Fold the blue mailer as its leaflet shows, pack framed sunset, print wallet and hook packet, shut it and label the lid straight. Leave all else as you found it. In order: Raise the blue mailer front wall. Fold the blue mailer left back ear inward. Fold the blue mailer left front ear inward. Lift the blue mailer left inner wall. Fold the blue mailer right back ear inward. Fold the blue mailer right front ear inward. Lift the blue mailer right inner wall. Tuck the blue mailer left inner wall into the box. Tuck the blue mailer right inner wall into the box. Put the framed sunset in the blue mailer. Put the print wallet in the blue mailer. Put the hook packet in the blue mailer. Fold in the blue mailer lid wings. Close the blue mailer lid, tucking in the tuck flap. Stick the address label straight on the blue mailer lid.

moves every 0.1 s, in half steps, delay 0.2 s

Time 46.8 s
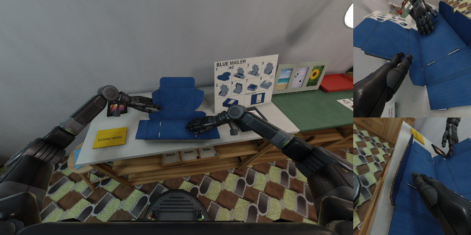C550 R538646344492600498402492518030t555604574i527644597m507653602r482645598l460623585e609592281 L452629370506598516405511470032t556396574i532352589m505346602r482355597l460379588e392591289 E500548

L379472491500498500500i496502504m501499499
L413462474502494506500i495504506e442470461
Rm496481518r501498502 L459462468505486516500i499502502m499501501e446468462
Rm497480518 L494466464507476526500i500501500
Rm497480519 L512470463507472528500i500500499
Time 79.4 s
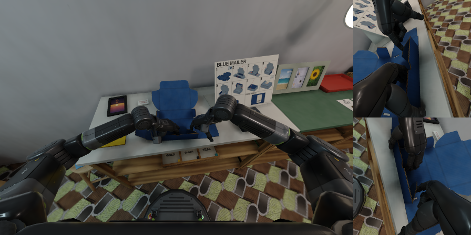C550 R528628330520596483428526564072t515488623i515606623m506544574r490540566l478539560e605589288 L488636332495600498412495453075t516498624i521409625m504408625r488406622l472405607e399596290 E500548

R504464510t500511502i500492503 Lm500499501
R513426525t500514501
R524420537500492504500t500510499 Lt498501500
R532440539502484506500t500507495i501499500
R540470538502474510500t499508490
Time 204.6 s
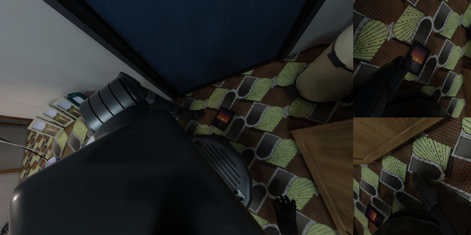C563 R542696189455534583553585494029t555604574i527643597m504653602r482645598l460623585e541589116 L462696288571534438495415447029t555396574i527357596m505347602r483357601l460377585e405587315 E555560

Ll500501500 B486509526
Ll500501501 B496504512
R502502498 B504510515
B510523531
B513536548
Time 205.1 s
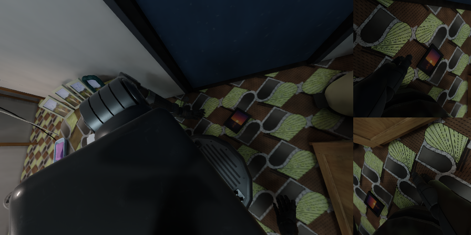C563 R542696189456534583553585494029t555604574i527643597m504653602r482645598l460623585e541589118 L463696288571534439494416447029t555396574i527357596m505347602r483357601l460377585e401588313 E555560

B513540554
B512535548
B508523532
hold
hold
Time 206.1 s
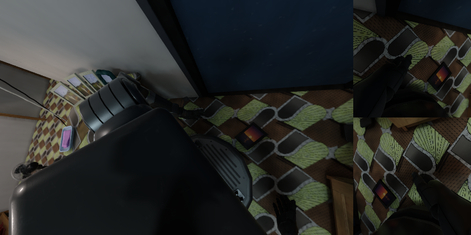C563 R541696188455534583553585493029t555604574i527643597m504653602r482645598l460623585e541589118 L462696288571534438495415447029t555396574i527357596m505347602r483357601l460377585e400587313 E555560

R505504542 L544504495
R508510586e535532541 L586510492
R512512616e545542559 L620512488
R512514612e541542563 L614514488
R512512612e533542567 L616512486
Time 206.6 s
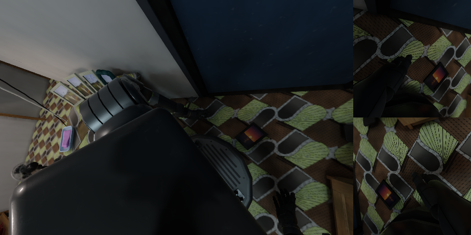C563 R543697199455534583553585493029t555604574i527643597m504653602r482645598l460623585e544592121 L473697287571534439494415447029t555396574i527356596m505347602r483357600l460377585e402590312 E555560

R508516612 L612516486500502502500
R502520612 L614520480
R494528610 L609528472
R484536606 L603538462
R476544604 L597544458
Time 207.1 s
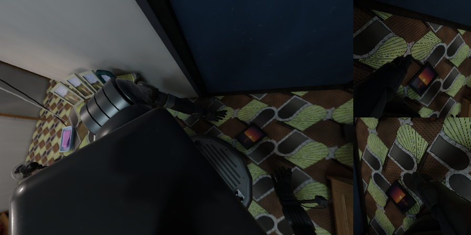C563 R545702226455534583553585494029t555604574i527643597m504653602r482645598l460623585e552603138 L500702282570534438494415447029t555396574i527356596m505347602r483357600l460377585e415603308 E555560

R470548597 L593548452
R470544591 L587546454
R481528562 L559530469
hold
R500500502
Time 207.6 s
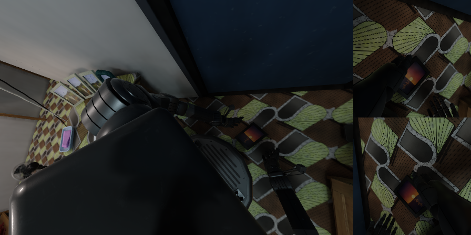C563 R540713250455534583553585494029t555604574i527643597m504653602r482645598l460623585e548615160 L523713271570534437494415447029t555396574i527356596m505347602r483357600l460377585e435616296 E555560

L498498500
hold
R494510504 L504510494
R484528516 L508528484
R475546526 L514546476500498500500
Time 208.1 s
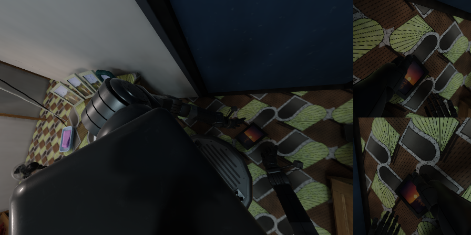C563 R539713251455534583553585493029t555604574i527643597m504653602r482645598l460623585e547616164 L524714270570534438494415447029t555396574i527356596m505347602r483357600l460377585e438617294 E555560

R473550531 L517552472
R480544524 L514544480
R486528516 L510528490
R494518506 L504518496
R496512504 L504512496
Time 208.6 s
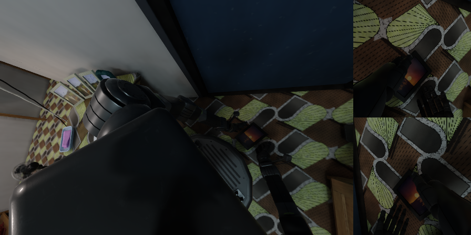C563 R534724257455534583553585494029t555604574i527643597m504653602r482645598l460623585e539620178 L527724265571534438495415447029t555396574i527356596m505347602r483357600l460377585e453619290 E555560

R496510504 L502510494
R496504506 L506504494
R494500506 L504500492m499499499
R494500508 L504498490m497498498r499498497
L504498490m496498497
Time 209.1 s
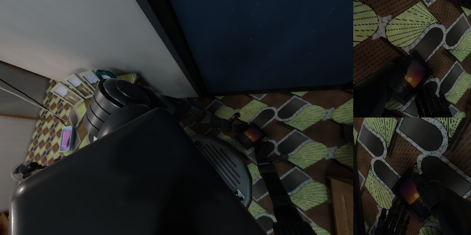C563 R534727259456535582553584493029t555604574i527643597m505653602r483645597l460623585e536621185 L529727265571536439496416446029t555396574i527356596m507348604r483357600l460377585e461620287 E555560

R496498506504498502500 Lr499498496
R496498504 Lr498498496
Rm498499501r499500501 Lm494497496r498497494
Lm493495494r497496493
R500500500500500500500m498499502r498499501 L500500500500500500500m493495495
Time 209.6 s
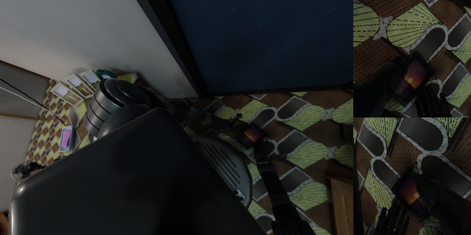C564 R534727259456537582554584492030t555604574i527643597m505654601r483645597l460623585e535621186 L530728266570540441500417444028t555396574i527356596m509350605r485358602l460377585e461620285 E555560

Rm498499502r498499501 L502498502500500500500m489495496r493498496
Li499501501m484493494r489496495
Li497501501m475494496r481494495
Rm501501499r501500500e504508498 L526462585456446485500i497501501m474500503r476502507e470498607
Re492500522 L500504500500500500500i496499500m473500502r476499503e500500500
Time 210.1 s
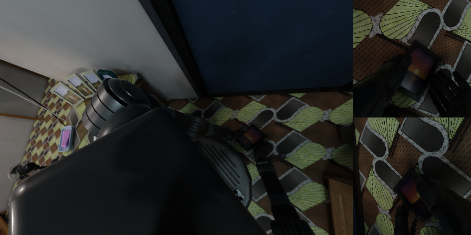C564 R536728261457537582555583492029t555604574i527643597m503653603r481645598l460623585e536622188 L527736256550559437491431428031t555396574i530357597m521343594r498355590l460378585e466623273 E555560

Rm501499500r501501499 Li497499500m471504507r473504509
Rm500500499r500500499 Li496501502m470506510r471510515
Re502500502 L496506498496498504500t501500500i498501501m486504503r484503502e496500500 B500500500
Rm496502499r496503496 Li499501501m505512520r504509516e444508527 B500499499
R500488506516496510500m496503498r496504496e497482548 Li500501501m507507511r507511519e429510535 B499499499
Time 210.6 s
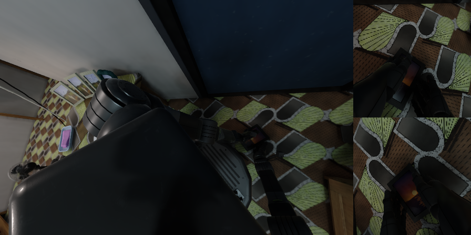C564 R534730258459544580557581485028t555604574i527643597m510651604r487641602l460623585e534621189 L541730252552560439476442422035t555396574i527356596m491336584r466344575l460378585e477618265 E555560

Rm496502498r497503497 Lm506506508r508515523
Lm501506507r502514518
L434522519r496510511
R500500500500500500500m498501499 L500500500500500500500m489500500r493505506
Lm485498499r490504504
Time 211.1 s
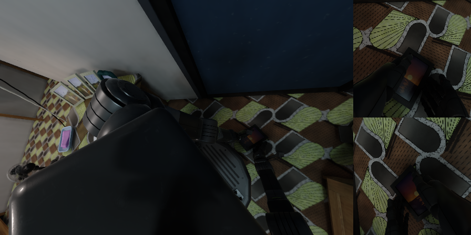C564 R535730260458540581556582488030t555604574i527643597m504654601r482645597l460623585e534622192 L534735257551563441483440422026t556396574i527357597m515354608r491359601l460378585e478619266 E555560

Lm485495496r489500500
Lm491495495r491500499
Lm491495495
Rr501500499 Lm492495495r492500499
R500498500500500500500m500501499 L500498500500500500500m493496495r493499498e500500500
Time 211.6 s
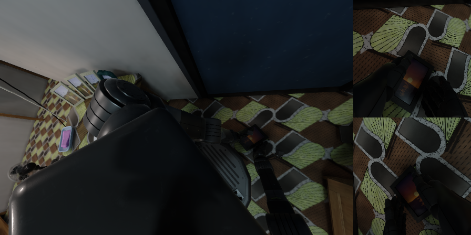C564 R535730261459543581557581486029t555604574i527643597m503653602r481645597l460623585e533622190 L535734258552565444483444419027t556396574i527357597m505351607r483361604l460378585e482617265 E555560

Rr501500500 Lm493494491r494498498
Rr501500501 Lm499497495r495497497
Rm501500500 Lm505500499r503497497
Lm507500500r503498498
Rm501499501 Lm505500500r503498497
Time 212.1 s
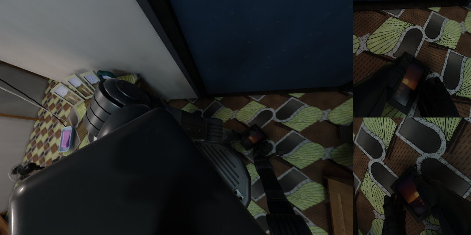C564 R535730261459543581557581485030t555604574i527643597m503654601r482646597l460623585e533621190 L537733257552565445482445418029t556396574i527357597m498347603r477358600l460378585e483616264 E555560

L496500500m502497496r503498498
L506496510498498496500m501496495e490504508
L514490528496494492500m500496494r501500500e484508516
L519486548494490490500e476510526
L523480560490488488500
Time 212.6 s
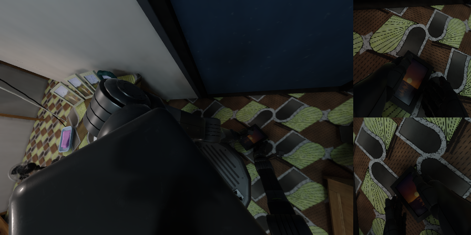C564 R535730261459542581557581486029t555604574i527643597m504653602r482645597l460623585e533621190 L536734259553564444483444419028t556396574i527357597m504350606r483354597l460378585e481617265 E555560

L523476562488486486500m500501500
L517470558484486486500
L511466546480488488500m500496495
L497466532474488492500m500494493
L486466512472490494500
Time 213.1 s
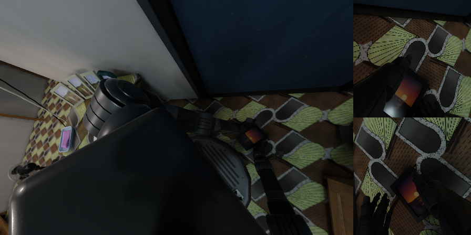C564 R535730261459542581557581486029t555604574i527643597m504653602r482645597l460623585e533621190 L542729273564553445485438423026t556396574i527357597m504353609r483356598l460378585e473620274 E555560

L474468498470490498500
L462472483470492502500m500501500
L458478477474494504500
L458482475478496506500m500497496
L466486479484496504500
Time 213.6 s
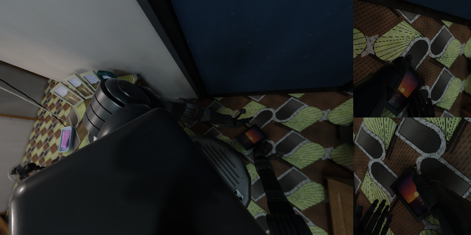C564 R535730260459542581557581486029t555604574i527643597m504653602r482645597l460623585e533621190 L537721273570538439490421439027t556396574i527357597m504351608r483356598l460378585e458620289 E555560

L480490486490498502500m500494493
L490496492
L498498498498500500500
Lm500501500
hold
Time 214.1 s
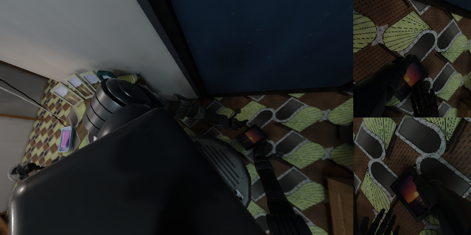C564 R535730260459542581557581486029t555604574i527643597m504653602r482645597l460623585e533621190 L531719270570534437494416447028t556396574i527357597m504349605r482356598l460378585e451619294 E555560

Lm500501500
Lm500494493
hold
L498498500m500494493
hold
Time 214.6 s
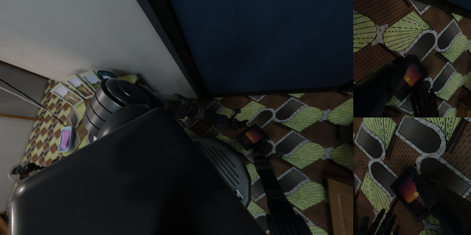C564 R535730260459542581557581486029t555604574i527643597m504653602r482645597l460623585e533621190 L531719270570534437494415447027t556396574i527357597m504351608r482356598l460378585e451619295 E555560

Lm500501500
hold
Lm500497495
hold
hold
hold
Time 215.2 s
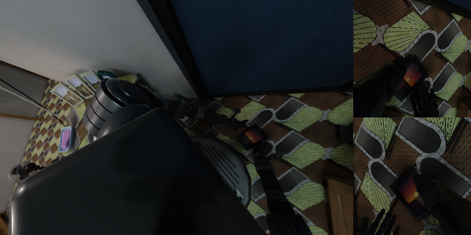C564 R535730260459542581557581486029t555604574i527643597m504653602r482645597l460623585e533621190 L531719270570534437494415447027t556396574i527357597m504352609r482356598l460378585e451619295 E555560

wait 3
Lm500501500
Lm500497496
hold
hold
L500498498
L500502494502500502500
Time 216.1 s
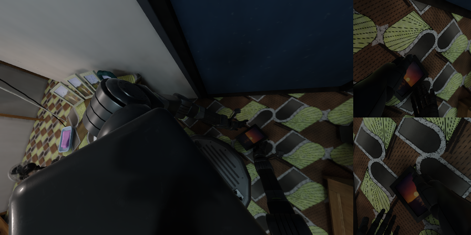C564 R535730260459542581557581486029t555604574i527643597m504653602r482645597l460623585e533621190 L531719270570534437494415447027t556396574i527357597m504350607r482356598l460378585e451619295 E555560

L500506492
L500510492504500504500
L502508494
L500508492504500502500
L500508492504500502500
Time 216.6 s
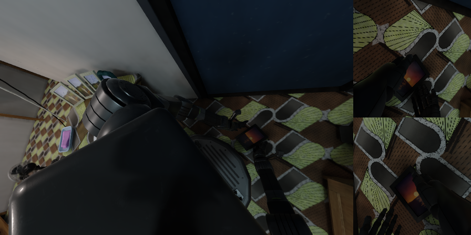C564 R535730260459542581557581486029t555604574i527643597m504653602r482645597l460623585e533621190 L531721269570536438495416446028t556396574i527357597m504350606r482356598l460378585e452619293 E555560

L500510492
L502508492502500502500
L502508494504500502500
L500508494504500504500
L500508490
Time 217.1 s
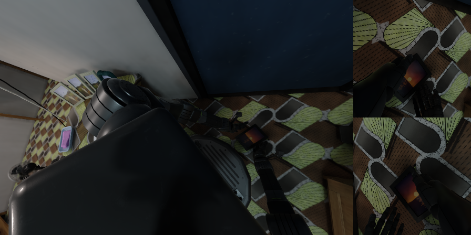C564 R535730260459542581557581486029t555604574i527643597m504653602r482645597l460623585e533621190 L531723267569539439496417444028t556396574i527357597m504350606r482356598l460378585e453620289 E555560

L500508492502500502500
L500508492504500502500
L502508492504500502500
L500508492
L500508496502500502500
